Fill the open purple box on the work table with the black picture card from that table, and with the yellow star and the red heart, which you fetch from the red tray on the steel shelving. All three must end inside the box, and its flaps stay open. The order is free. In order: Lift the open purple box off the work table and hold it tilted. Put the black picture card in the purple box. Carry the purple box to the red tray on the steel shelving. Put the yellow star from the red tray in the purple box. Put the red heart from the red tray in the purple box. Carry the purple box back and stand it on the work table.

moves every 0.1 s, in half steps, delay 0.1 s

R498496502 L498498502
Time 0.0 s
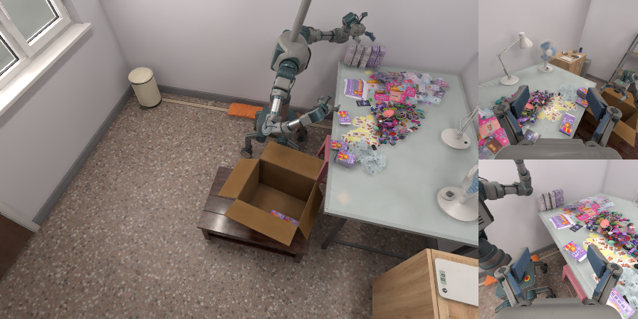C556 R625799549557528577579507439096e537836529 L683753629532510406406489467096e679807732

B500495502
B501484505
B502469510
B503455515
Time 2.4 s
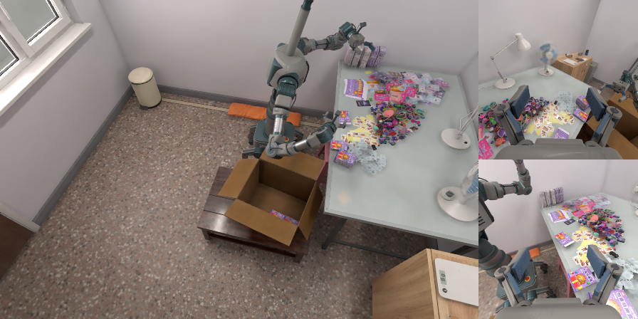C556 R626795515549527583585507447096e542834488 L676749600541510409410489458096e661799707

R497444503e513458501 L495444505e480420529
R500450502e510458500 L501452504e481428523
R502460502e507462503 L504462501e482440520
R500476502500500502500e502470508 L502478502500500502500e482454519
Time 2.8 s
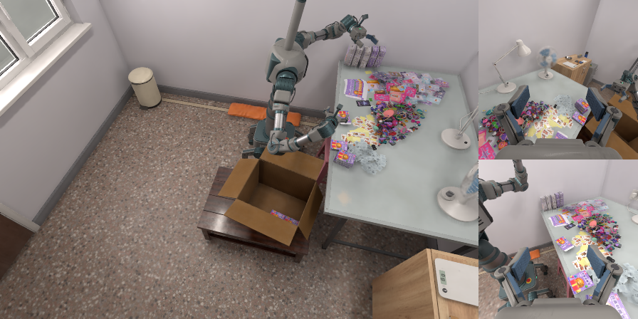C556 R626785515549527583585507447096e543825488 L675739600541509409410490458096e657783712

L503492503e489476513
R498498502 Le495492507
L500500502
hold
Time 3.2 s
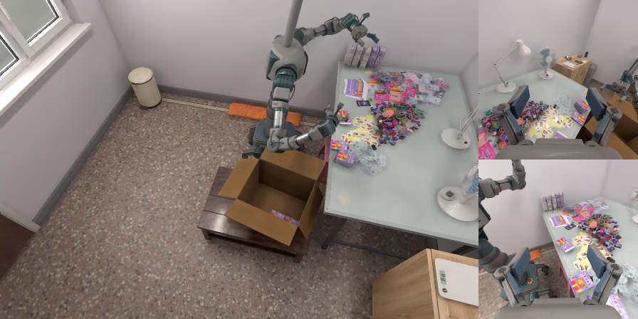C556 R626785515549528583585508447096e543824489 L676738600541510409410489458096e655779715

hold
L494508501502502500500
R498496502 L496528499508506500500
L494554493515510501500
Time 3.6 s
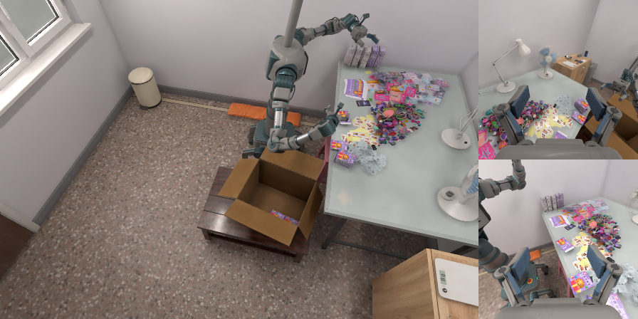C556 R626784515549528583585507447096e543823489 L676741600539512409409490459096e655780715

L491576490519512502500
L487598487523516503500
L486612485527518502500
L488618484529518502500
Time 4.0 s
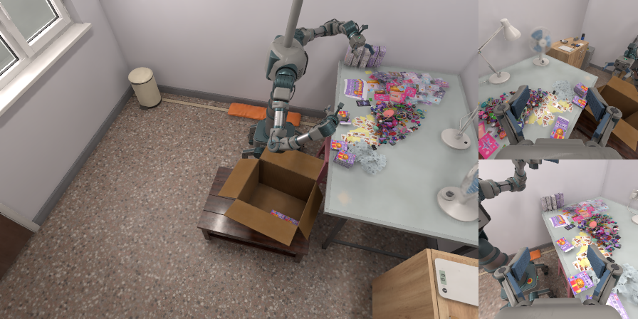C556 R626784515549528583585507447096e543823489 L674762596529528409405496468096e653784716

L488618484530516504500
L487618487528516504500
L487618487525516502500
L489618486525516502500
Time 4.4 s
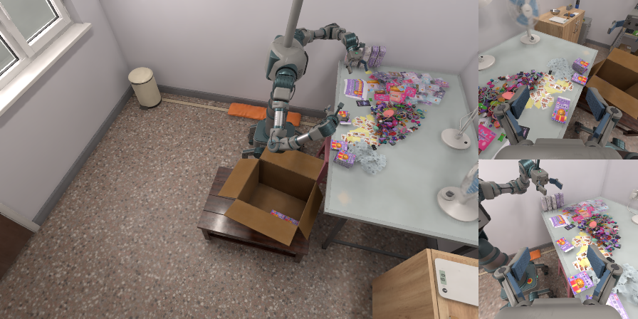C556 R626784515549528583585507447096e543823489 L672788592518547413402499480096e653791714

L489614486525516502500e510506479
L487604487523514503500e517446492
L490590490519512502500e523394493
L493582495517510502500e525374476
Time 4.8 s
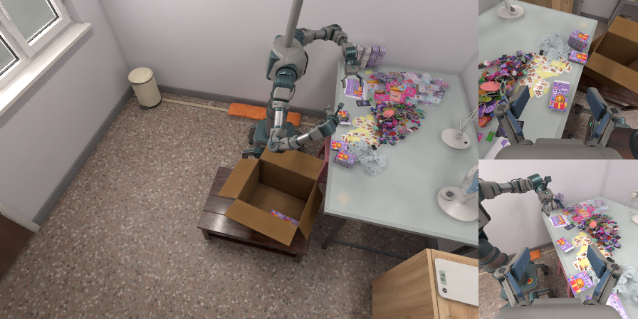C556 R626784515549528583585507447096e543823489 L670812589508561421400501491096e657782711

L493586495519510502500e527374449
L493590495519510502500e527374420
Re502498498 L494596493519510502500e526402398
L495602489521510501500e523438384
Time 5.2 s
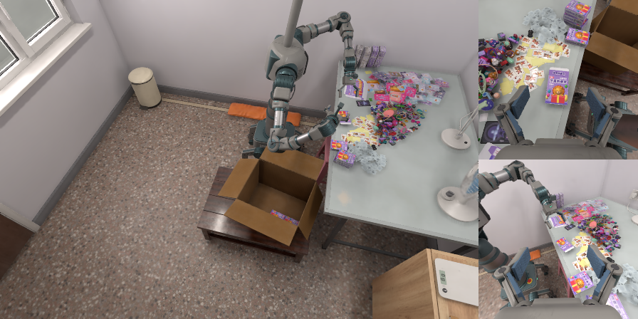C556 R626784515549528583585507447096e543823489 L669832586501570429400500499096e662757696

L494594483516508500500e522486401
Re503500497 L493572477510506500500e519524432
L492552481506502501500
L496526484
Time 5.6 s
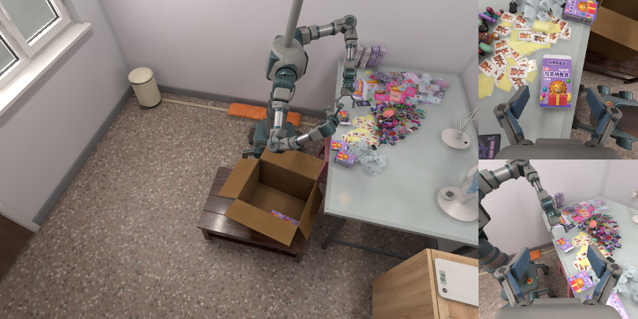C556 R626784515549528583585508447096e543823489 L668849581498576435400500503096e665759681

L496512493
hold
hold
hold
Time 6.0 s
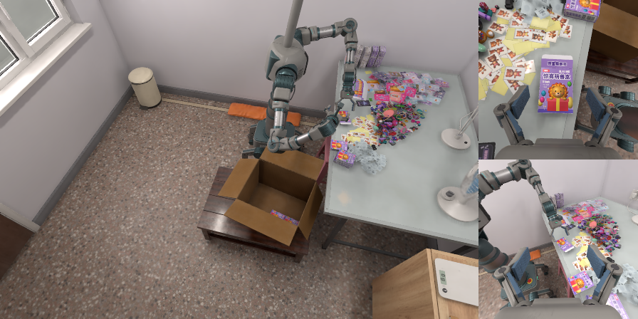C556 R626784515549528583585507447096e543823489 L668851580498576435400500503096e666761679

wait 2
L495496503
hold
L495496503
hold
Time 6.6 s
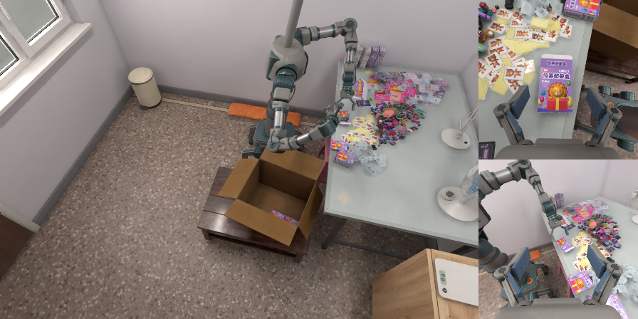C556 R626784515549528583585507447096e543823489 L668850580498576436400500503096e666761680

hold
L499506494
L501518485
L503530477
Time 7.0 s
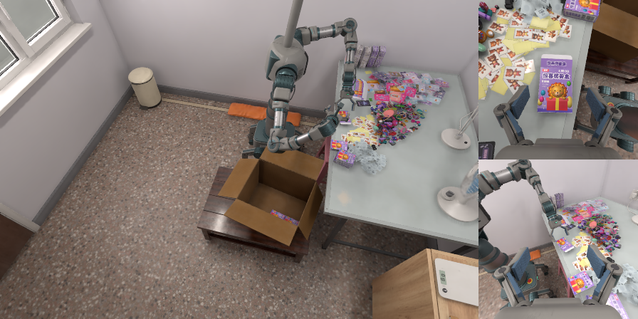C556 R626784515549528583585507447096e543823489 L668852579498576436400500503096e666763678

L502534473502500500497
L501530475
L499524480500500498484
L497514486
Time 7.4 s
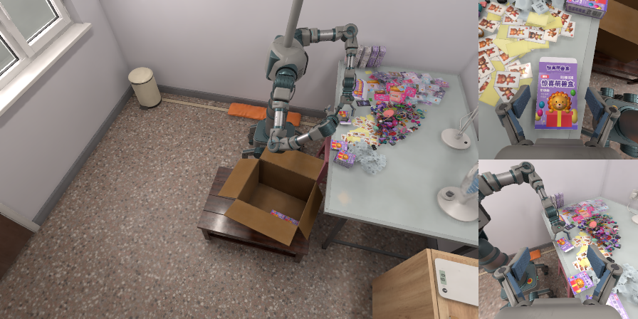C556 R626784515549528583585507447096e543823489 L669859574498577436400500503091e667768671

L497508495
hold
hold
hold
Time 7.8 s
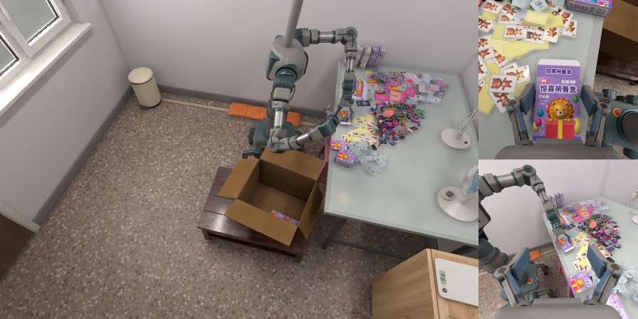C556 R626784515549528583585507447096e543823489 L668861572498577436400500503080e667770670

L498498500500500500488
hold
hold
L497496503
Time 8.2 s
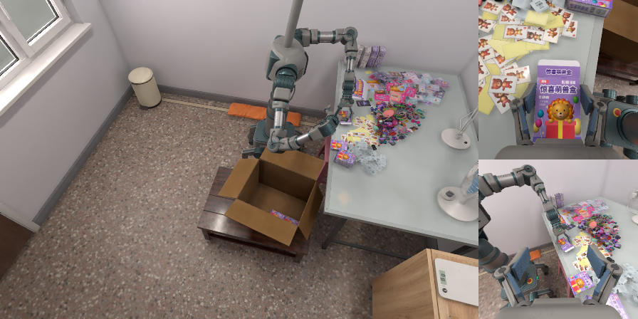C556 R626784515549528583585507447096e543823489 L669861572498577436400500503072e667770670

hold
L497496503500500500494
hold
hold
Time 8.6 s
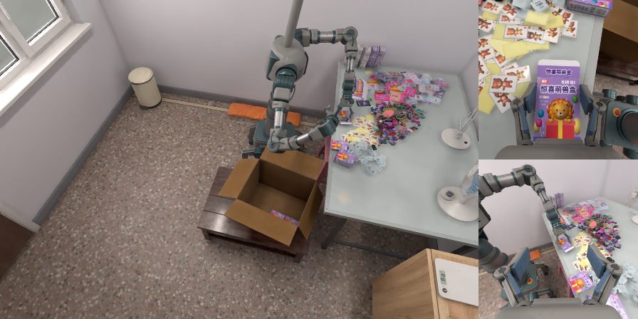C556 R626784515549528583585507447096e543823489 L669861572498577436400500503071e667769670

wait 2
L496492501
L496486501
L497476503
L497468503
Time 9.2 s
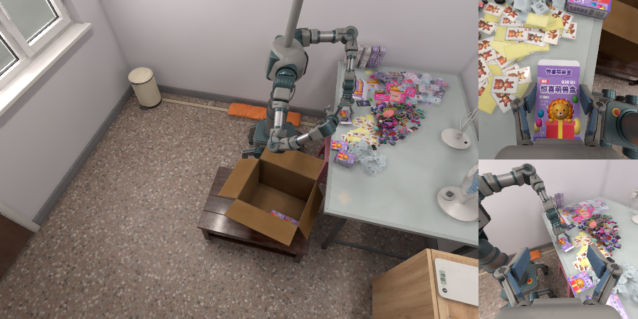C556 R626784515549528583585507447096e543823489 L669858572498577436400500503071e667767670

L497462505
L499458506498498498500
L503458514496496499500
L509464523493494497500
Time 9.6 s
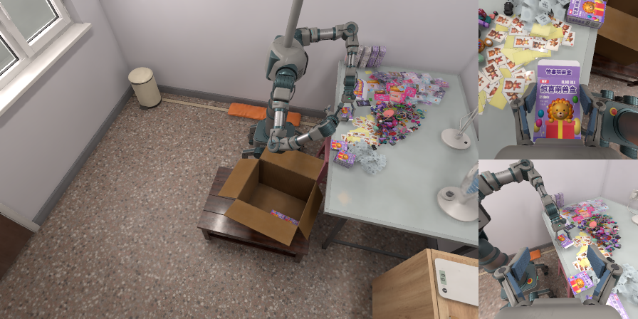C556 R626784515549528583585507447096e543823489 L669850573499576435400501502071e666762673

R501498506 L516470535491490496500
R505500511498502500500 L522476544488486494500
R517508523497506503500 L528478549486484493500
R531516538494508508500 L530480551486482493500
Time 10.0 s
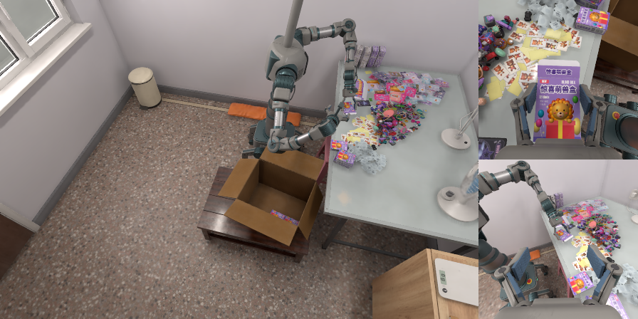C556 R628785517550529581583508445096e543823489 L675845581509571430400505492071e665767690

R549528554492512510500 L532480552486482493500
R565536569491518512500 L532480552486482493500
R574542580489522515500 L530480553486482493500
R576544583487522515500e546466477 L530480553486482493500
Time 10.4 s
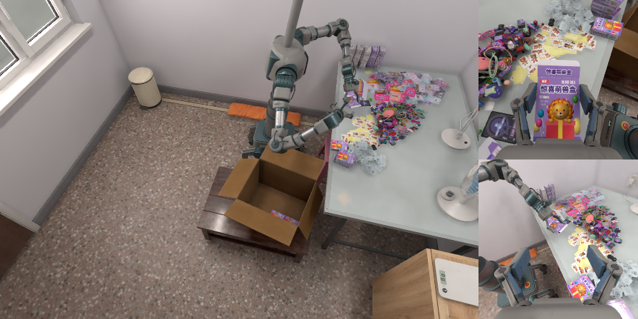C556 R642794531556540573576512436096e547819485 L682841593522563425403508478071e659776707

R578546583487522515500e570474484 L530480553486482493500
R579546585487524515500e594492499 L532480552486482493500
R579546585487524515500e614512521 L532480552486482491500
R579544585487522515500e623526544 L532480552486482491500
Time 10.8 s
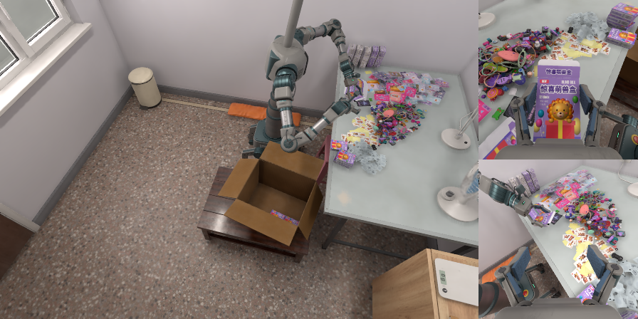C556 R659805548560554560563515424096e566817485 L689837604535554423407510464071e651784720

R579544585487522515500 L530478553486482493500
R579544587487524515500 L530478553486482493500
R579544587488524517500 L530480553486482493500
R581544586488524517500 L531480555486482491500
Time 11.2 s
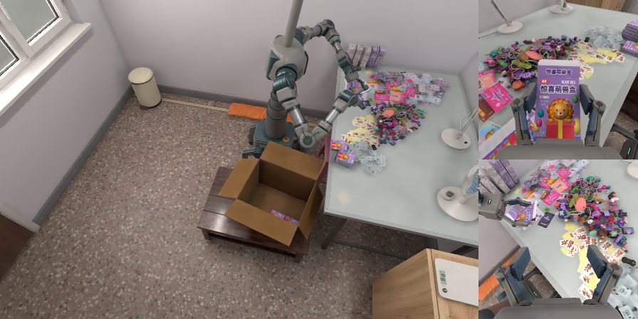C556 R677815565560566545548515413096e592822499 L696833615548544424413510451071e643789729

R579544585487522515500 L530480553486482491500
R577546585487522515500 L530480553486482493500
R579546585487522515500 L530478553486482493500
R579546585485522516500 L532478552486482493500
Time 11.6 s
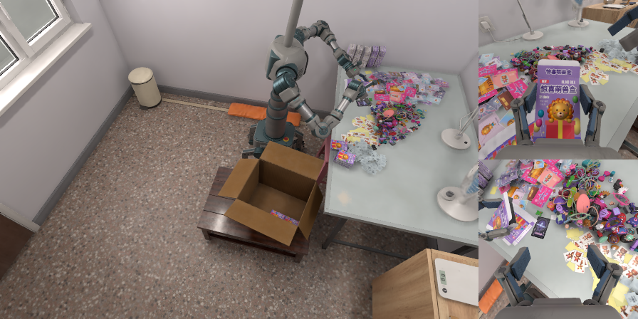C556 R695826583557577529532512406096e613822519 L704830627560533427421509440071e634794735

R578546583485522516500 L532478550486482491500
R576544583487524515500 L530478549486482491500
R574546584487522515500e562446621 L530480551486482493500
R572546580489520515500e560424620 L530478553486482493500
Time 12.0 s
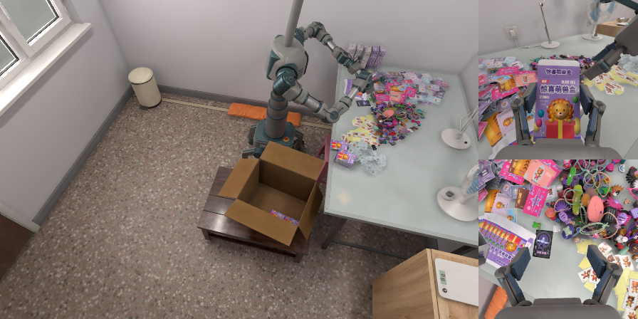C556 R713837601549586512516505401096e628813544 L711826638570522432430506429071e627799739

R563548568491518512500e546418611 L530478551488482492500
R546550551492514508500e530426606 L530478549488482492500
R529548530495510503500e514452587 L526480543488484492500
R516540515498506500500e501476566 L521482536490486492500
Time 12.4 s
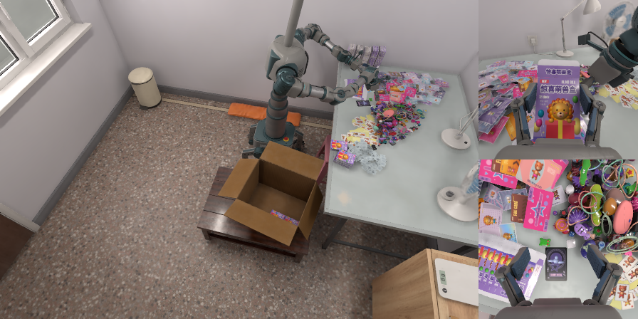C556 R725849613542591502505500400096e635799565 L718822649579513440439501421071e621803741

R505530505500502500500e495494542 L514486524493488495500
R498518500 L509490514495492497500
R495510497 L504494507
hold
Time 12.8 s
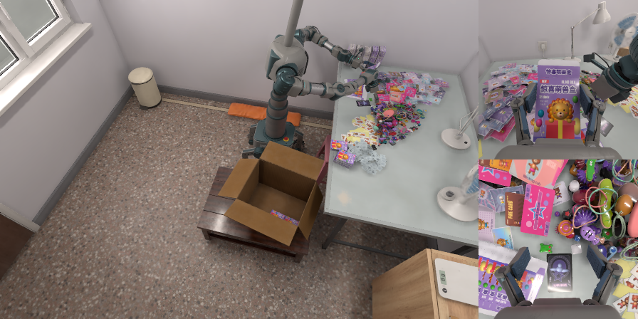C556 R726854613542591501504499400096e635799569 L720821653583509444444500417071e619807740

hold
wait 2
L497496497
R493494495 L499496494
R491492496
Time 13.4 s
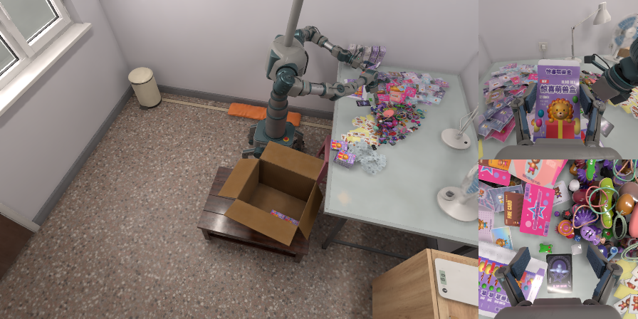C556 R725854613542591501504500400096e635799569 L720821653582509444444500417071e620807740

hold
L498494498
hold
hold
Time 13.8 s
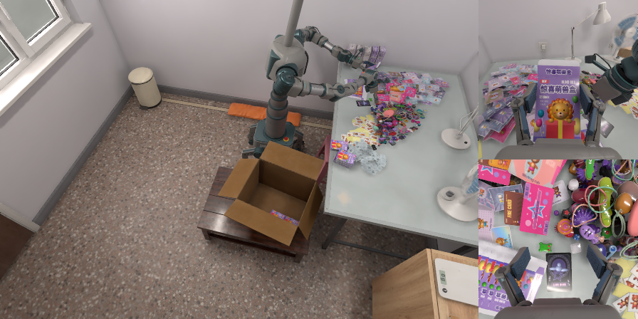C556 R725854613542591501504500400096e635799568 L721821653583509444444500417071e620807740

R491498498500500500469
R487500497500500500460
R485504495500500500460
R483506496500502500460
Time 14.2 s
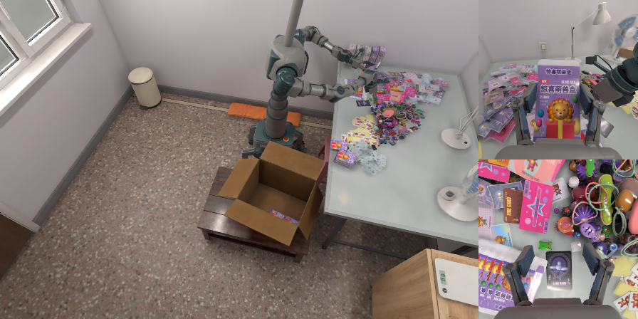C556 R723855613542591501504499400067e635801566 L721821653582509444444500417071e620807740

R481506496502502500460
R479506497502500500460
R481510496500500500467
R487512497
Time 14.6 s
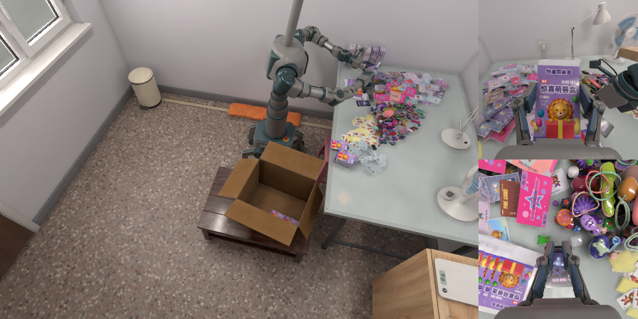C556 R720857613542591501503500400000e634804562 L720820653582509444444500417071e620807740

R491512498
R495512497
hold
hold
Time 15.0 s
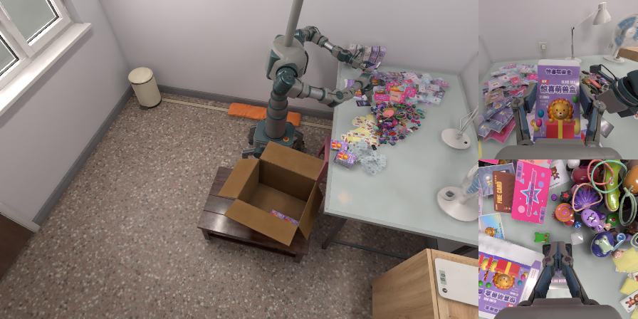C556 R719860612542591501503500400000e633805562 L721821653583509444444500417071e620807740

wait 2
R496496499
R496500499
R498504498
R498504498
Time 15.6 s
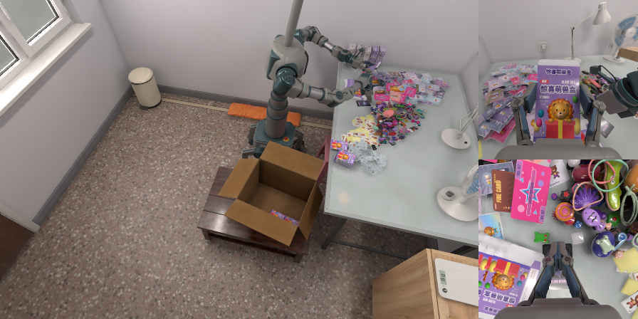C556 R719861612542591501503500400000e633806562 L721821653583509444444500417071e620807740

R496504499
R496504499
R498504498
R498504498
